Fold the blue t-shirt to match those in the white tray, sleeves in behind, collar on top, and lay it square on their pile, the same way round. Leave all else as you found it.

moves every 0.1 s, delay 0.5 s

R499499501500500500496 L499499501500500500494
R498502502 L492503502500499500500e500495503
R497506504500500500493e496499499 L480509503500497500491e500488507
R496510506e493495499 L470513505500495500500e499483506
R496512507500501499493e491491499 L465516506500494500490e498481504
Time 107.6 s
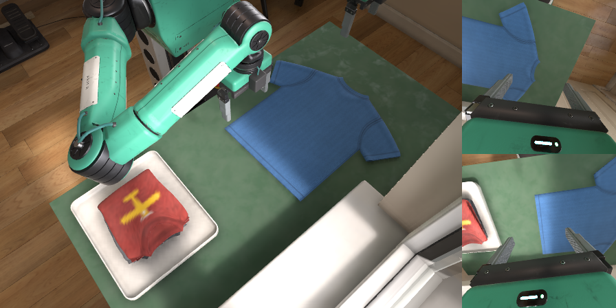C561 R504664382499600500573501569110e432648341 L580660443500600501573500569110e610644521

R496515507e490490499 L462519507500493500500e499488500
R495516508500501500492e491491499 L460522507500492500488e500498493
R495517509e493491500 L459523507499491500500e500503488
R495519510500500500491e493492500 L459525507499491501487e500506485
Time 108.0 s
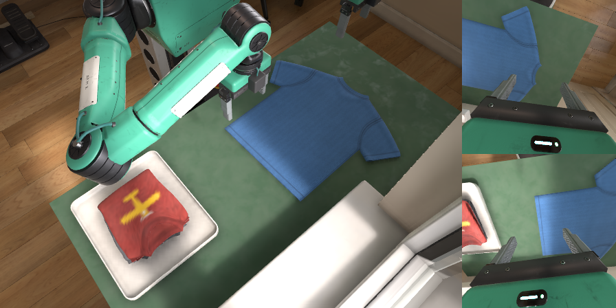C561 R503666384499600500573501569099e430647341 L573663444500600501570499572095e610639523

R495519511500501499500e495496500 L461526507500491501500e500508482
R495520511500501499491 L464526507500490500487e500507481
R494521511 L469526506500490500500
R494521511500501500491 L474526505500490501497
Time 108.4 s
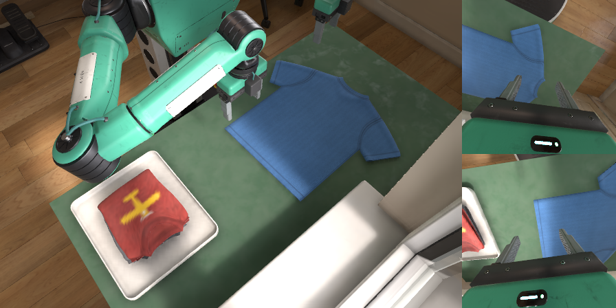C561 R502674387499600500574501568084e426643341 L556673447501600500561499579073e609636520

R495520511 L478526504500491501500
R495519511500500500493 L482524504500493500500
R495518510500500500500 L486522503500495500500
R495518510500501500494 L488521503499496500497
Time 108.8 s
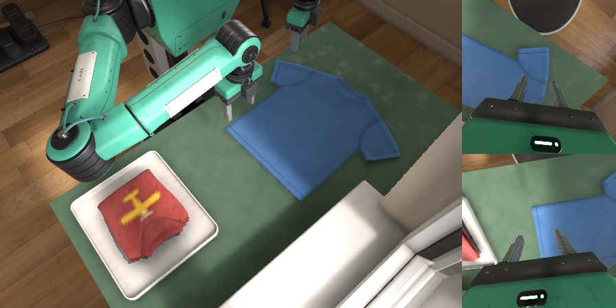C561 R500683391500600500574500567066e424643341 L541684450501600500549500587047e609639512

R495517509 L491519502499496500500
R496515508500501499496 L493517502500497500500
R496513507 L495515501500497500500
R497510507 L497513501500497500500
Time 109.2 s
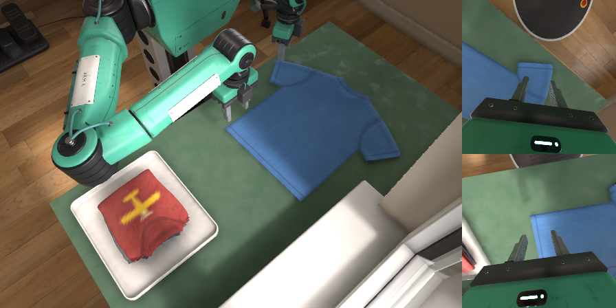C561 R498691396500600500575501566050e425648341 L533695452500600500538500592044e608644506

R498507505 L498508501
L499503501
hold
hold
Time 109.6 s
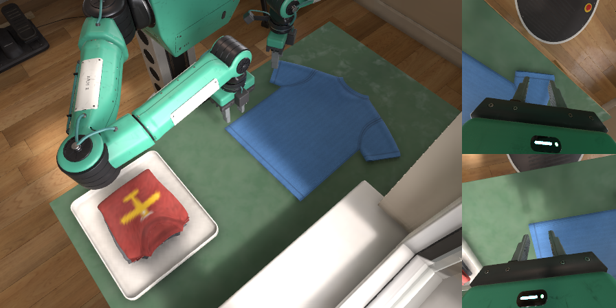C561 R496698399500600500576500565040e425652341 L530703452500600500534500594041e607649503

hold
hold
hold
R499498501
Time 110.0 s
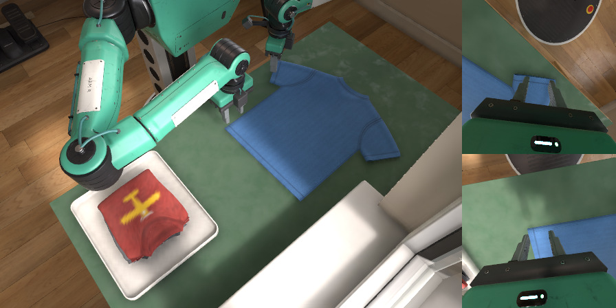C561 R496700400500600500576500565040e425653341 L530705452500600500532500595041e607651503

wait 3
L500500501
L500503501
L501506500
L501507499
L501507499
L500506500500499501500
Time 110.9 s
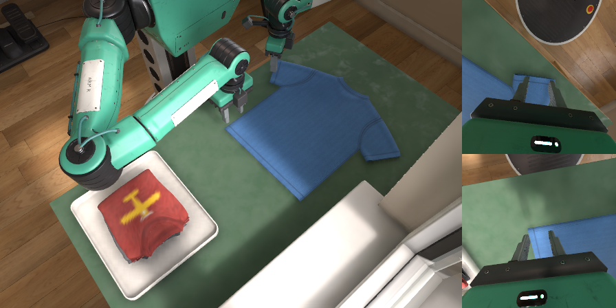C561 R496700400500600500576500565040e425653341 L530705452500600500532500595041e607651503

L500505501
L500503501
L500502500499500499497
L500502500
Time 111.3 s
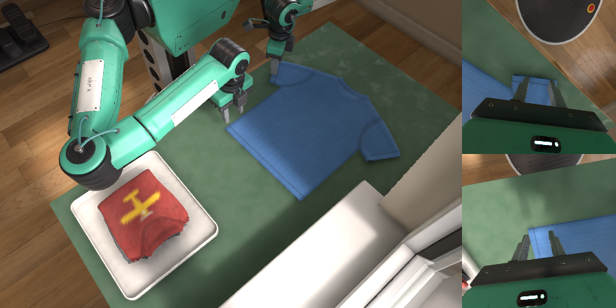C561 R496700400500600500576500565040e425653341 L530708452500600500532500595041e607653503

L499502501500500500500
hold
hold
L499502501500500500497
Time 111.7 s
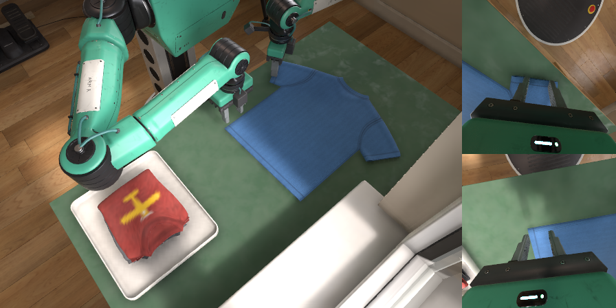C561 R496700400500600500576500565040e425653341 L531710452500600500531500595038e607654504

hold
L499502501500500500495
hold
L500501501500500500494
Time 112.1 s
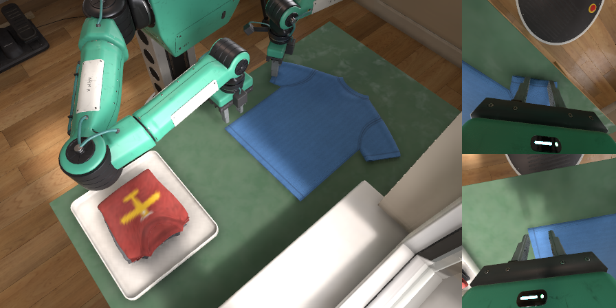C561 R496700400500600500576500565040e425653341 L531710452500600500531500595038e607654504

hold
L499502500500500500495
hold
L499501501500500500495
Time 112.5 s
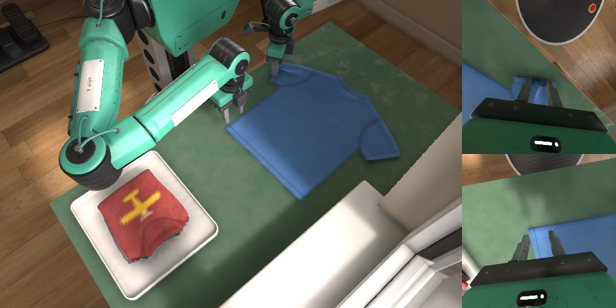C561 R496700400500600500576500565040e425653341 L530710452500600500531500595031e607654504

hold
L500502501499500500495
hold
L499502501500500500497
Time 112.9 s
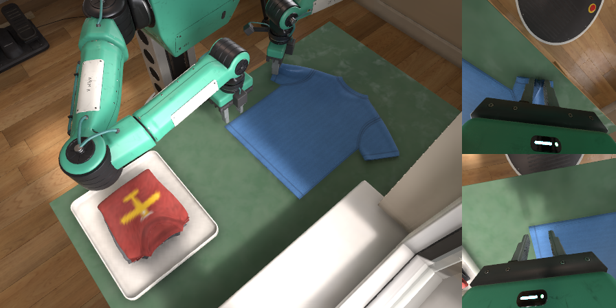C561 R496700400500600500576500565040e425653341 L531710452500600500531500595020e607654503

hold
hold
L499501501500500500497
hold
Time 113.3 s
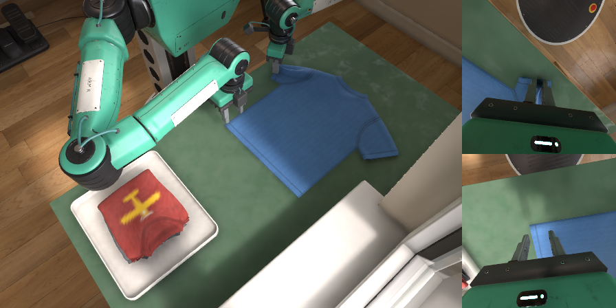C561 R496700400500600500576500565040e425653341 L531710452500600499531501595011e607654504

L500502501500500500503
L500502501500500500495
hold
hold
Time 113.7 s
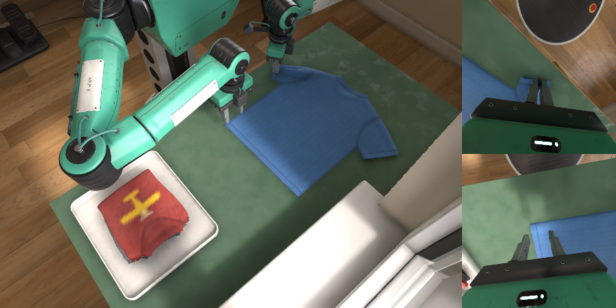C561 R496700400500600500576500565040e425653341 L530710452500600500531500595004e607654504

hold
L499501501
hold
L499502501
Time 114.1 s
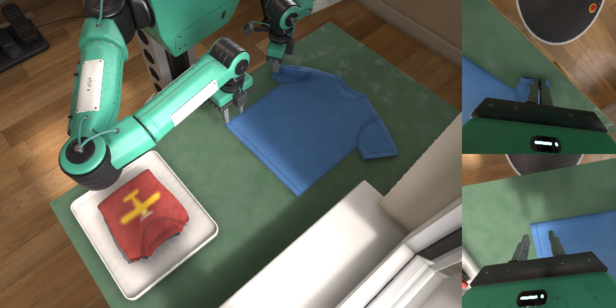C561 R496700400500600500576500565040e425653341 L530710452500600500531500595004e607654504

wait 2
R500500501500504500500
R500501500500508500500
R499501500500510500500
R499501500500511500497e499499500
R500501501500512500500
R500501501500513500500
R499502500500514500500
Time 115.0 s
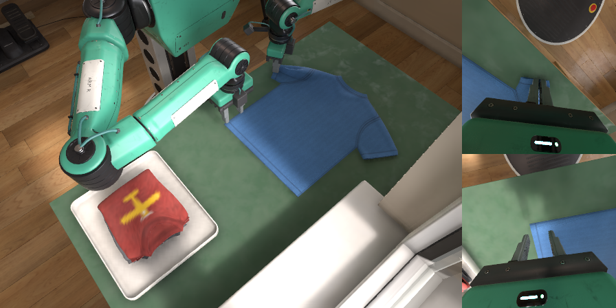C561 R496700400500600500579500561040e425653341 L531710452500600500531500595004e607654504

R499502500500516500500
R500502500500517500500
R500502501500517500497
R499502501500518500497
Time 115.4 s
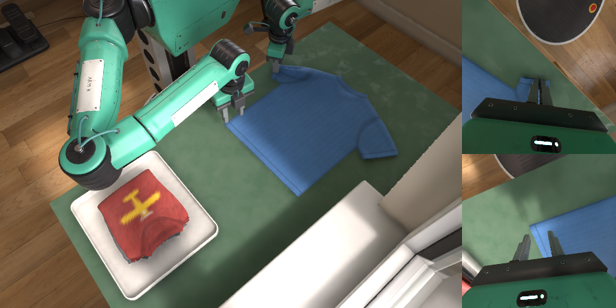C561 R496701400500600500589500546037e425653341 L530710452500600500531500595004e607654504

R499502500501518500500e498499500
R499502500501518500500
R500501500500519500500
R500501500500519500500
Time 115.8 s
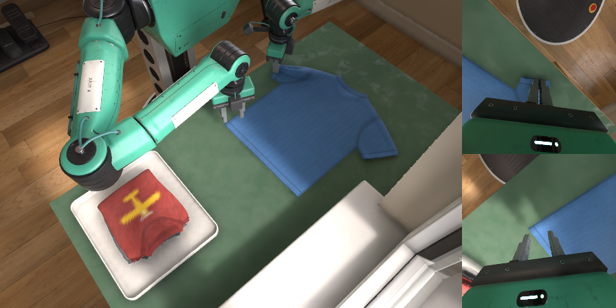C561 R496702400500600500597500522034e425654341 L530710452500600500531500595004e607654504

R500502500500519500497
R499503501500519500500
R499502501500519500500
R500502500500518499500
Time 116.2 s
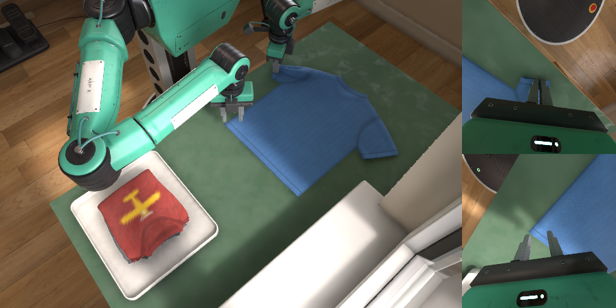C561 R495703400500600500600500494034e425654341 L530710452500600500531500595004e607654504

R500502500500517499500
R499501500500516500500
R500501500500516500497
R500502500500515500500
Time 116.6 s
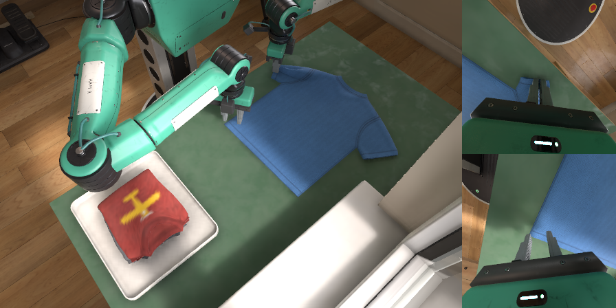C561 R495704400499600500594501466031e424655341 L530710452500600500531500595004e607654504

R499502501500514500500
R499501501500513500500
R500501501500512500500
R500501500500510500500e500498500
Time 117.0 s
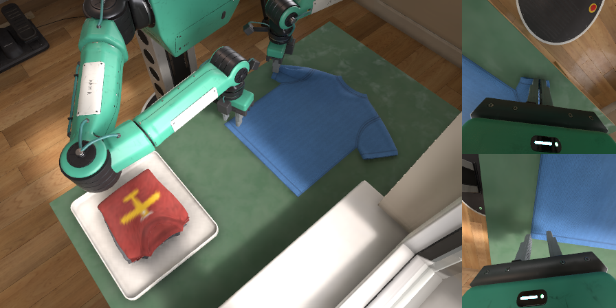C561 R495705399500600500583500444029e424656341 L530710452500600500531500595004e607654504

R499500500500508500500
R499499500500505500500
R499500501
R500500501
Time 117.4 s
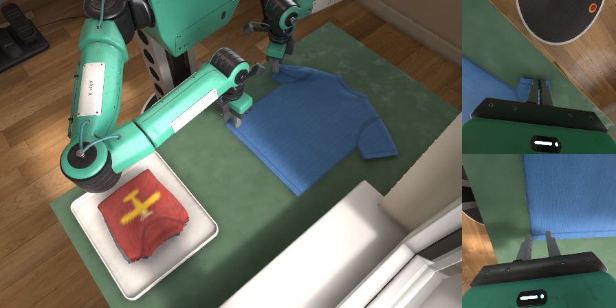C561 R495706399500600500570500428028e424657341 L530710452500600500531500595004e607654504

hold
hold
R501502501
R502505500
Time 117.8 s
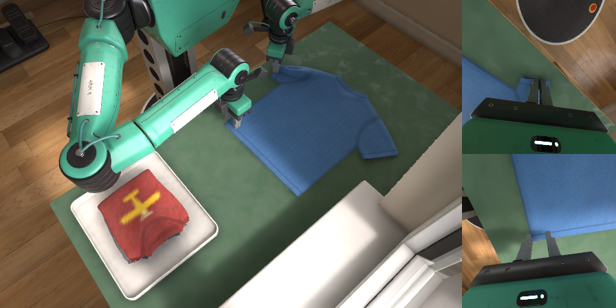C561 R495707399500600500564500423028e424657341 L530710452500600500531500595004e607654504

R502507500
R502506500
R501504501
R500502501
R500502501
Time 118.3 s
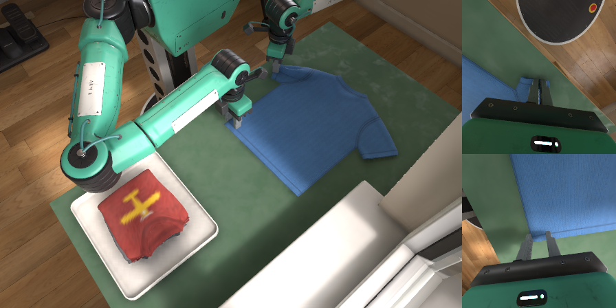C561 R496708399500600500564500423028e424657341 L531710452500600500531500595004e607654504

R500502501
R500502501
hold
hold
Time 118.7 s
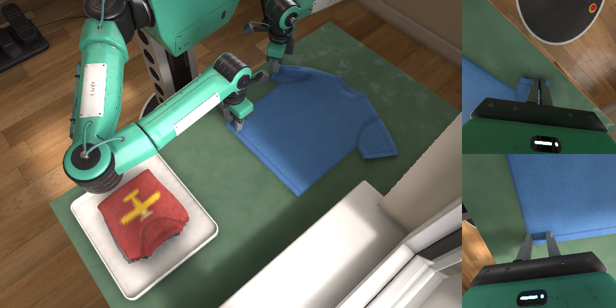C561 R496710399500600500564500423028e424659341 L530710452500600500531500595004e607654504

R500501501500500500496
R500501500
R501502499500499500496
hold
R501501499500500500496
R502502498
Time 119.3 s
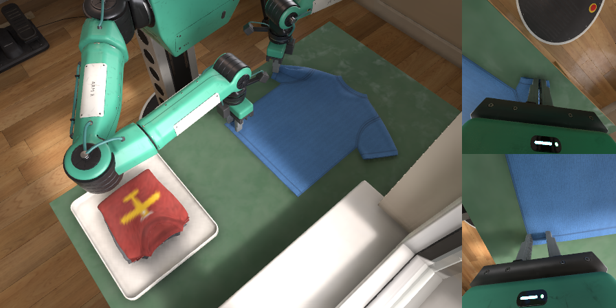C561 R496710399500600500564500423024e425659341 L530710452500600500531500595004e607654504

R502502498500500500496
hold
R501501499500500500497
R501501498
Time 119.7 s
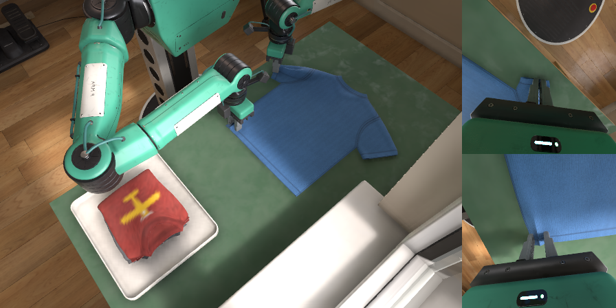C561 R497710399500600500564500424016e425659341 L530710452500600500531500595004e607654504

R501502498500500500497
R502502498
hold
R501501499
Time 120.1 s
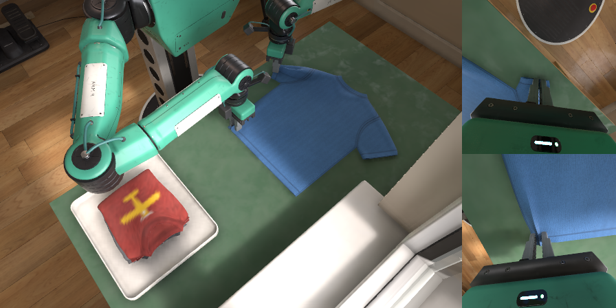C561 R498710398500600500565500424009e425659341 L530710452500600500531500595004e607654504

hold
R500502500500500500490
hold
hold
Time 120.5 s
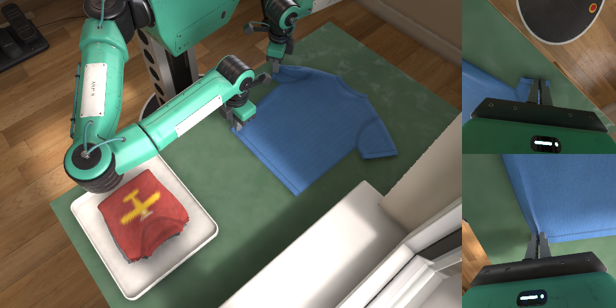C561 R498710397500600500565500424005e425659341 L530710452500600500531500595004e607654504

hold
hold
hold
hold
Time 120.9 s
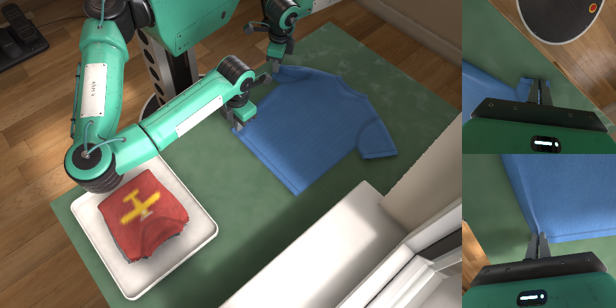C561 R498710397500600500565500424004e425659341 L530710452500600500531500595004e607654504

hold
R499501500
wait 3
R500500500 L500499500501500501500
R500499500502500501500 L501495499502500502500
R500498500502500502500 L501492499503500503500
R500497500502500502500 L501490498503500503500
R500496500502500502500 L502490498503500503500
R500496500503501503500 L503489497503500503500
R500496499503500503500 L503488496503500503500
R500496499503500503500 L504488496504500503500
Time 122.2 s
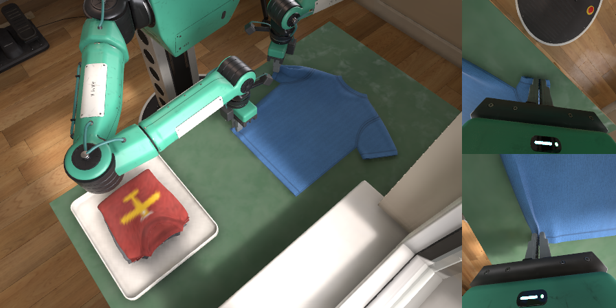C561 R499710397498600502565503424004e425659341 L531708451497600503531498595004e607653504

R501496499503500503500 L504488495504500503500
R501495499504500503500 L505488495504500503500
R501495499504500503500 L506488494504500504500
R501495499504500503500 L506487493504500504500
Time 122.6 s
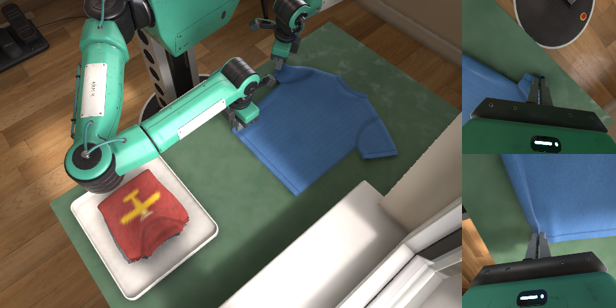C561 R499708396494600506564508424004e425658341 L532704450493599507531495595004e608651505

R502496499504500503500 L507487492505500504500
R502496498504500503500 L508488491505501504500
R502496498504500504500 L509489490505501504500
R502496498504500504500 L509489489505500504500
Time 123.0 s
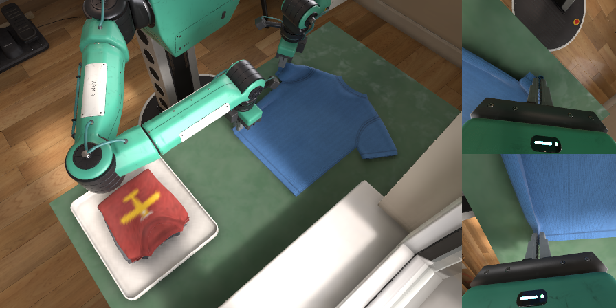C561 R499707396490599511563515424004e426658341 L535699447488598514532491594004e608649504

R502496498504500504500 L510490488505500504500
R502496497504500504500 L510491488505500504500
R503496497504500504500 L511492487505500505500
R503497497504500503500 L512493487506500505500
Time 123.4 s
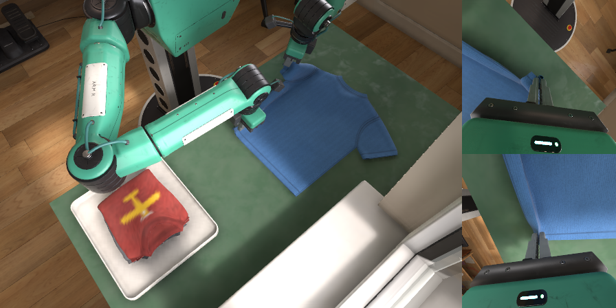C561 R500705395485597518562523425004e427658341 L538694443482596521533486593004e607648502

R503497497505500504500e503502500 L512494487506500504500e497498489
R502497497505500504500 L512496486505500504500e496492488
R502498497504500504500 L512497486505500505500e496488488
R503498497504500504500 L512499486506500505500e496491488
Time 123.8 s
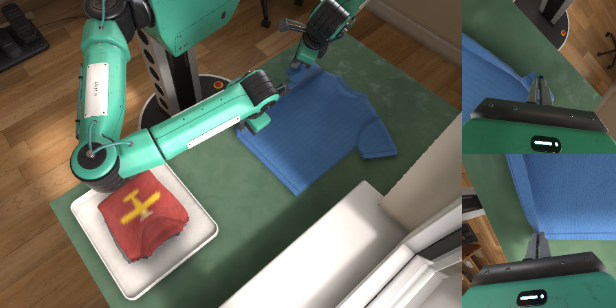C561 R502704393480595524561531427004e429658341 L543690437476593529534481592004e606648499

R503499497505500504500 L512500486505500504500e495493486
R503499497505500504500 L512502487505500504500e495492487
R502499497504500504500 L512502487505500504500e494496484
R502500498504500504500 L511503488505500505500e494496485
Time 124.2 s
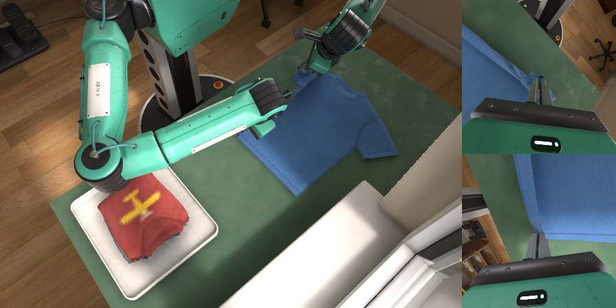C561 R503703391475592530559539429004e430659342 L548688431469588537536475590004e605645495

R502500498504500504500e506499501 L510505489505500505500e493495484
R502500498504500503500e506495501 L510506489505500504500e492498483
R502500498504500503500 L509507490505500504500
R502501498504500503500e507496501 L508507490505500504500e492504482
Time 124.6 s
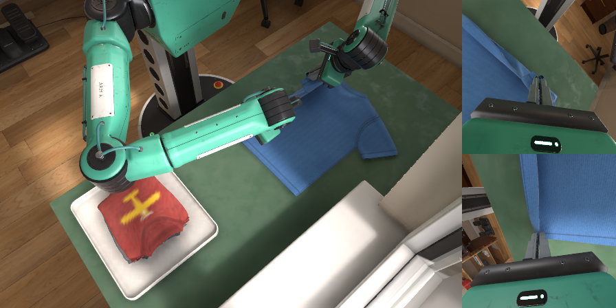C561 R504703390469588537556548433004e433660342 L553689424464582544538470588004e603642489

R502501498504500504500 L507508492505500504500e492499484
R501500498504500503500 L507508493504500503500e492501483
R501501500504500503500e505501501 L506508494504500503500
R501501500503500503500 L505509494504500503500
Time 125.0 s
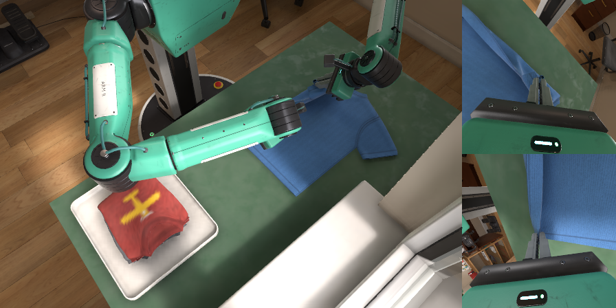C561 R505703388465584542554555436004e435659342 L558692419458575550540466585004e600641483

R501501499503500503500e507494501 L504508495504501503500
R500501499503500503500 L504508496504501503500
R501500500503500503500 L503508497503500503500
R500501500503500502500 L503508498503500503500
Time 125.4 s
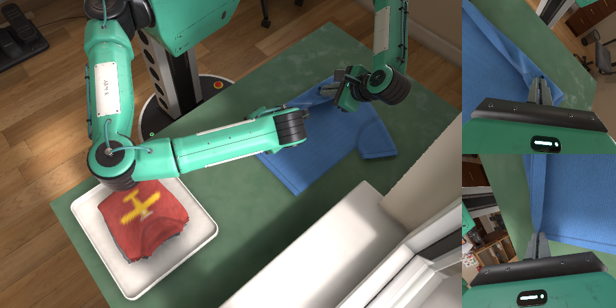C561 R506704387461579547551561440004e437658342 L561696415454569555542462583004e597642477

R500501500502500502500e503503501 L502507498503500503500e492503487
R500501500502500502500e505500501 L501506498503500503500e492497486
R500500501502500502500e504499501 L501505499503500502500e491496487
R500500501502500502500e504501501 L502505500502500501500e493496489
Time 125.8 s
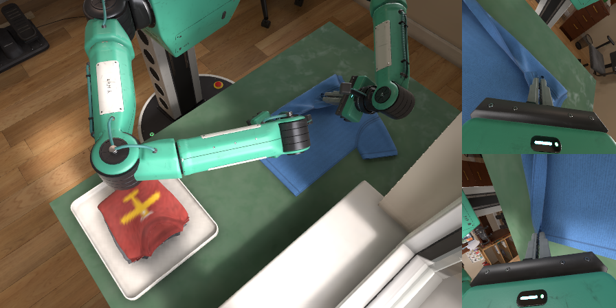C561 R507704387458575551548566443004e439657343 L563699413451564559544459580004e594646472

Re504503501 L501503500501500501500e495498492
Le497503495
hold
hold
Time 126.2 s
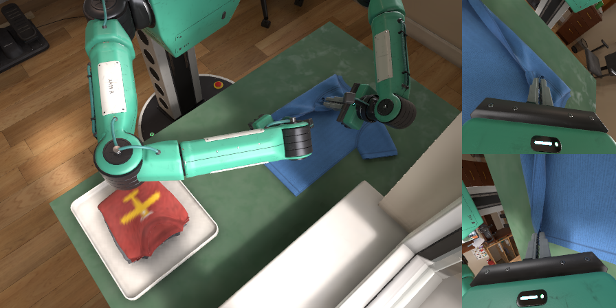C561 R507705387456572554546570445004e440657343 L564703412448558562546457578004e591646468

hold
hold
hold
hold
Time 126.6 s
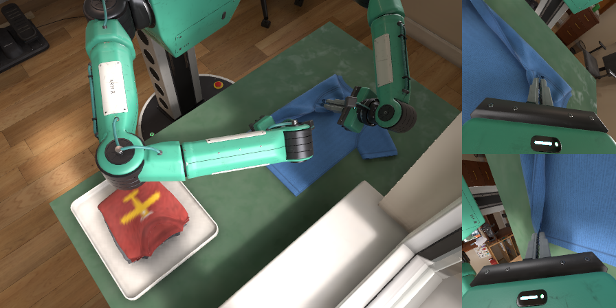C561 R507705387455571554545571446004e440657343 L564704411447557563546457578004e591645467

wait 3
L499496503
L499492505
R499499502 L499490506
L499489507
R498498502 L498490508
R498498503 L497490508
L497493508
R498499502 L498495509
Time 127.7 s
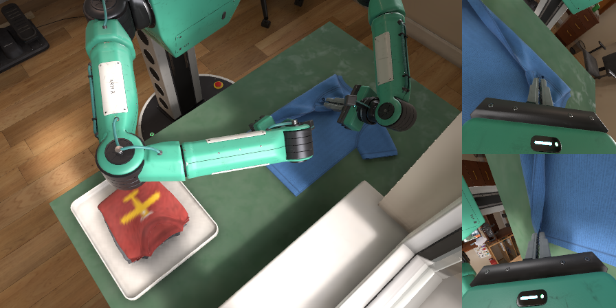C561 R507705387455571554545571446004e440657343 L564702412447557563546457578004e592644469

R498499502 L498496509
R498499503 L497497509
L497498508
R499498502 L497499508e501496502
